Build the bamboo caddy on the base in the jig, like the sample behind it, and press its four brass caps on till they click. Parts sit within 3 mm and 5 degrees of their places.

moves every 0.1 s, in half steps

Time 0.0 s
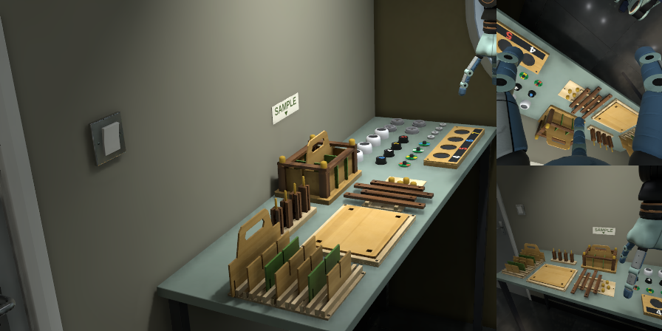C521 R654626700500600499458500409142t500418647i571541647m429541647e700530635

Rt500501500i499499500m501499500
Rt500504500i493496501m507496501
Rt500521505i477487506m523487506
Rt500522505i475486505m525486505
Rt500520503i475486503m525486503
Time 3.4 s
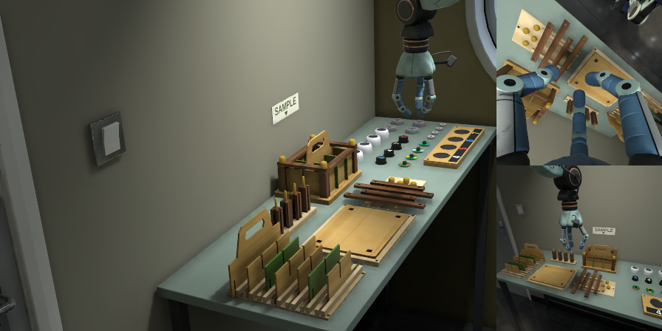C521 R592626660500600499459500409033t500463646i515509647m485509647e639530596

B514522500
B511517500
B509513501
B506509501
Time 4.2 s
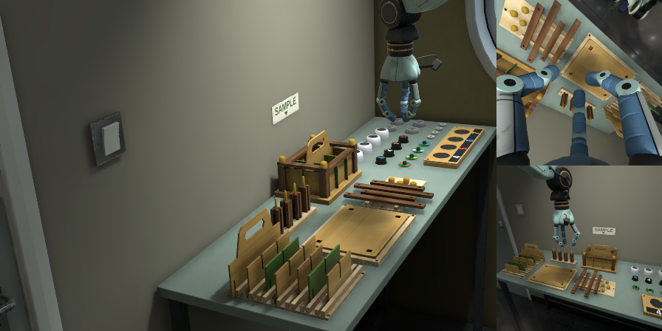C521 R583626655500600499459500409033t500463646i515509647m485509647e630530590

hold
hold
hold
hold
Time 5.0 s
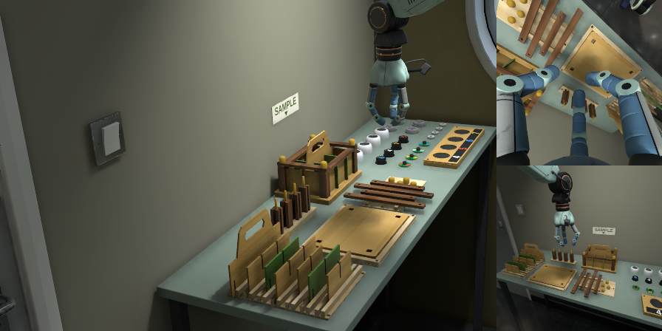C521 R574629656501600499458500409033t500463646i515509647m485509647e626531593

R409536514500506500500
R402536515501506502500
R400536514501504502500
R402536515501504502500
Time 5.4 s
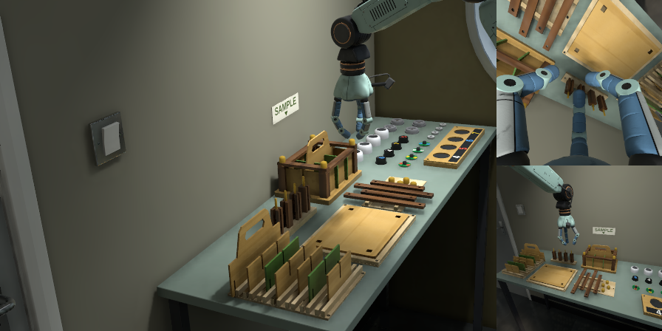C521 R553637659501600499454500411032t500463646i515509647m485509647e612540603

R401538516501506502500
R401538516501506502500
R401538516501504502500
R405542516501504502500
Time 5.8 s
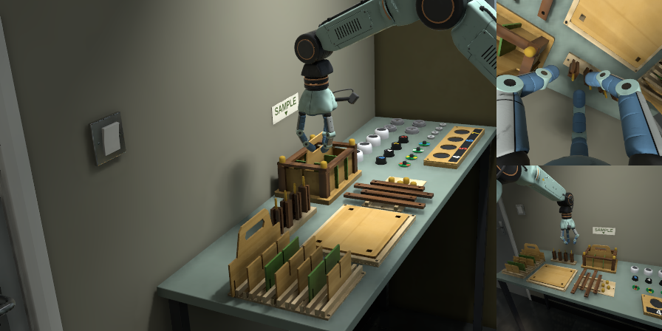C521 R531646662501600500451501413032t500463646i515509647m485509647e597553611

R429560511499504503500
R459572507
R484560504501502502500
R498538501
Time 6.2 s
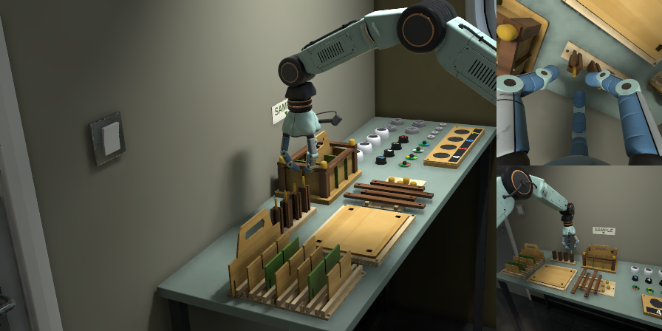C521 R523659663501600499449500414032t500463646i515509647m485509647e588565615

R500518500
hold
hold
hold
R502508499
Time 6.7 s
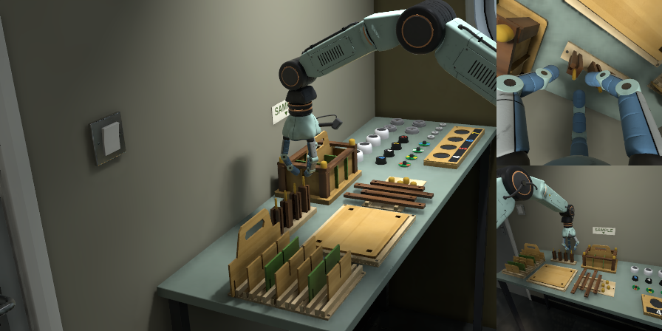C521 R523660663501600500449500414032t500463646i515509647m485509647e588566615

R501518497
R499532498
R499540498
R499540498
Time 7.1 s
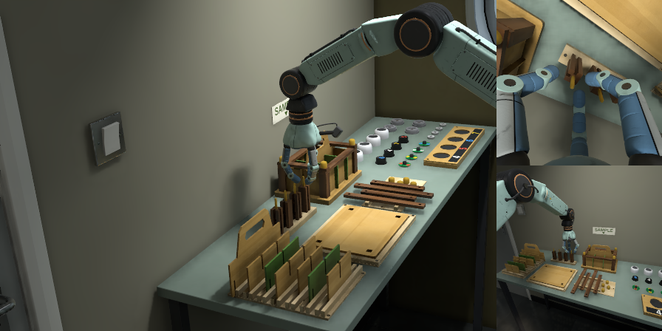C521 R523667663501600500449500414032t500463646i515509647m485509647e587568616

R500536500
R500530500
R500520500
R500510500
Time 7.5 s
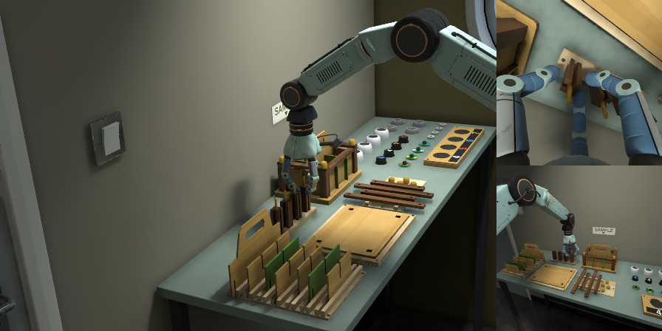C521 R523673663501600500449500414032t500463646i515509647m485509647e585571617

hold
hold
hold
Rt500505500i496498500m504498500
hold
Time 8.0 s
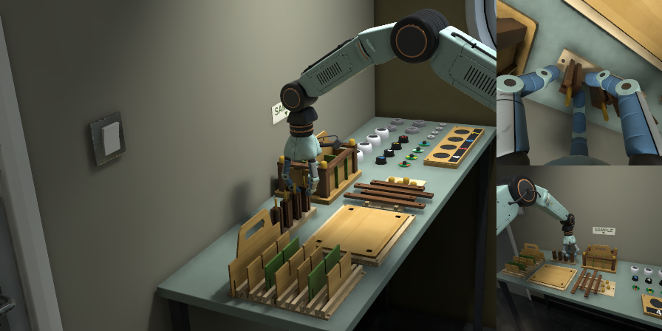C521 R523674663501600500449500414031t500464646i515508647m485508647e585571617

Rt500505500i496498500m504498500
Rt500505500i495497500m505497500
Rt500505500
Rt500505500i495497500m505497500
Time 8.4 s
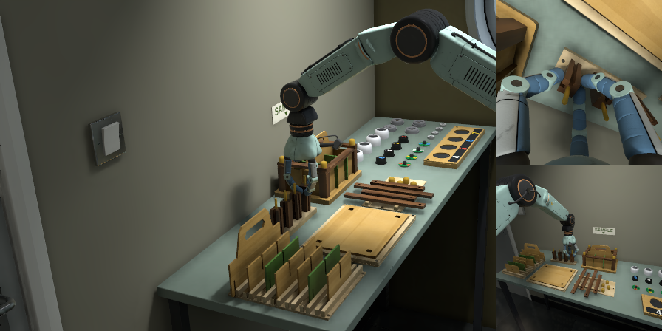C521 R523674663501600500449500414019t500470647i509505647m490506647e585571617

Rt500499500i495497500m500500499
Rt500503499i496498498m504497498
Rt500507498i493495495m508494495
Rt500511497i491494493m510493494
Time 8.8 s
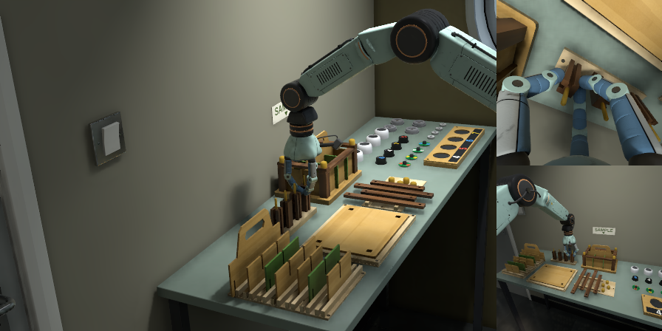C521 R523674663501600500449500414015t500471647i507504647m493505646e585571617

R500494500t500508497i493495495m507495496
R500480500t500508497m506495496
R500456500m505494496
R500432500i494494495
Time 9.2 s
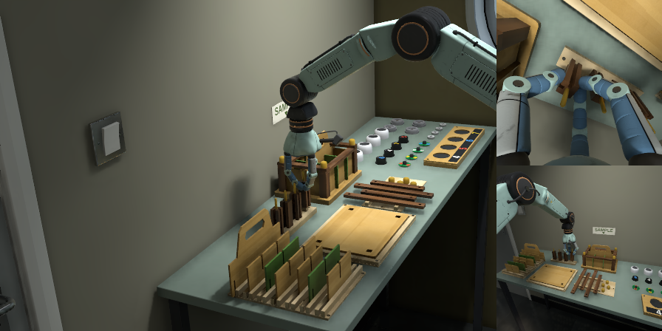C521 R523669663501600500449500414013t500471646i506504646m494505646e586569616

R501412493t500508497m506494496
R503406483
R503414461t500509497m507494495
R506438432i493494495m508493495
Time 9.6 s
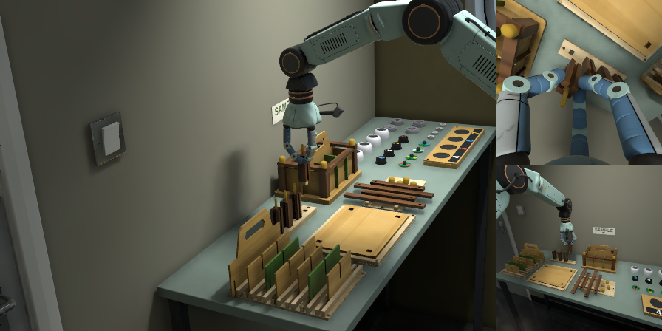C521 R524650658500600500449500414013t500472646i506503645m493504646e591559611

R506466410
R508492400t500510497i492494495
R510510399
R509518397m508492494
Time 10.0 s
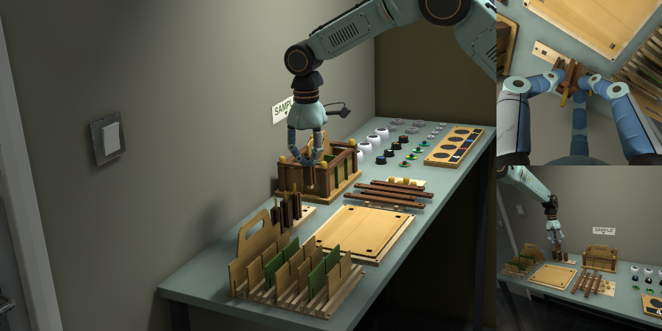C521 R526647637500600500449500414013t500472646i506503645m493504646e596549600

R508530404m509492494
R506546414t500511496
R505564433
R504576458
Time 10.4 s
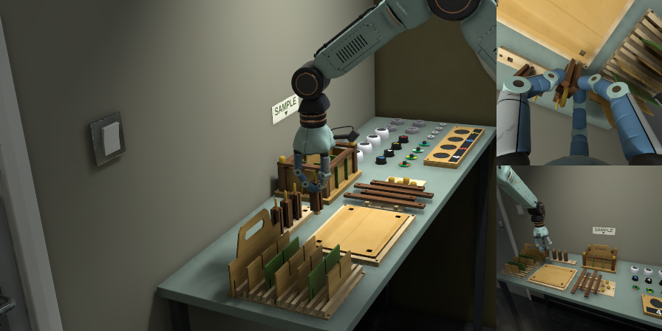C521 R527656619501600500449501414013t500472646i506503645m493504646e596547593

R503572479
R501550493
R499526498
R500510500m508491494
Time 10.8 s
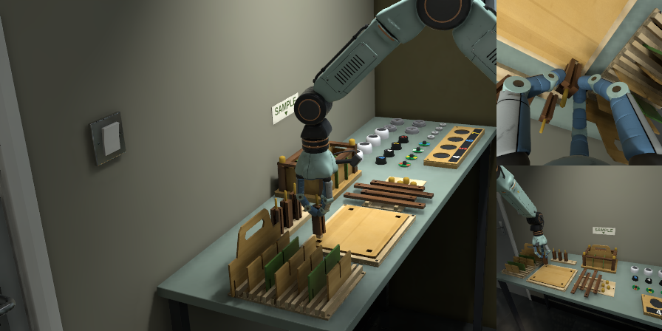C521 R528668616501600500449500414013t500472646i506503645m493504646e591550593

hold
hold
hold
R502500499503494501500
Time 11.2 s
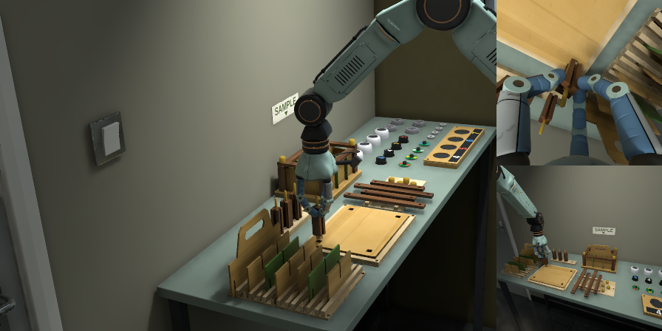C521 R528668616501600500449500414013t500472646i506503645m493504646e591551594

R502504495508488503500
R503506492509484504500
R503506492509482504500
R502506495508486503500
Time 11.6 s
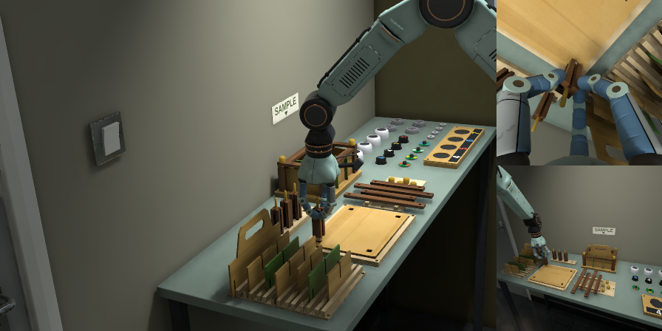C521 R528669614498600506459504409013t500472646i506503645m493504646e592549592

R501508497
R500510500
R500512500
R500512500
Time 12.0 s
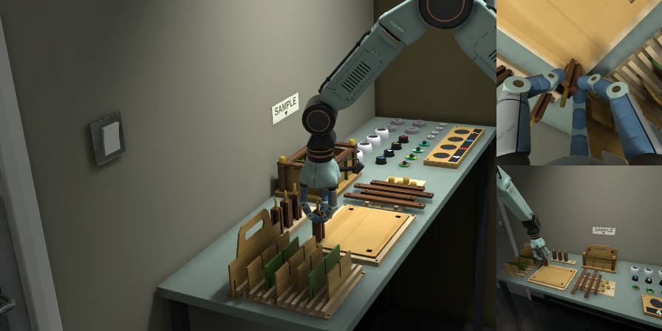C521 R528672614497600507462506408013t500472646i506503645m493504646e591550591

R500510500i493496496m508490494
R500506500
hold
hold
Rt500495500i503502500m497502500
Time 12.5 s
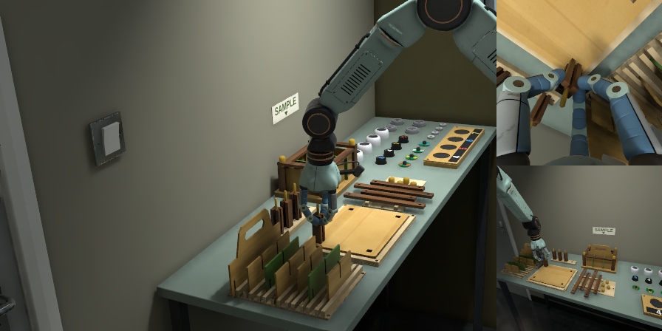C521 R528673614497600507462506408013t500472646i506503645m493504646e591550592

Rt500496499
Rt500496499
Rt500495499i503502500m497501500
Rt500494501i503502500m497501500
